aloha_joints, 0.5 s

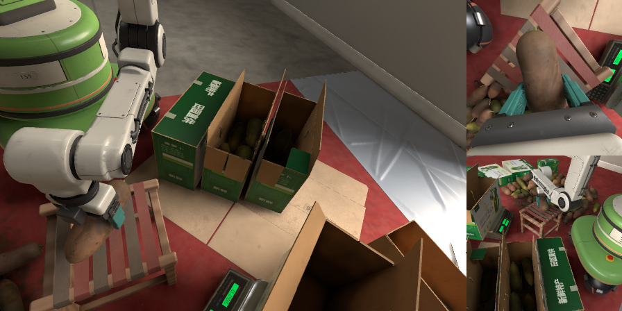R joints 96 -1 -29 96 0 -98 15, 415 -347 321, -1 5 -100, 99 14 0, 70. Torso joints 122. Camera 677 -476 823, -9 64 -76, 93 32 17
[1.673, -0.016, -0.509, 1.672, 0.003, -1.709, 0.263, 0.74, 0.122]

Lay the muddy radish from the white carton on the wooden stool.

[1.661, 0.010, -0.495, 1.532, 0.013, -1.587, 0.259, 0.64, 0.122]
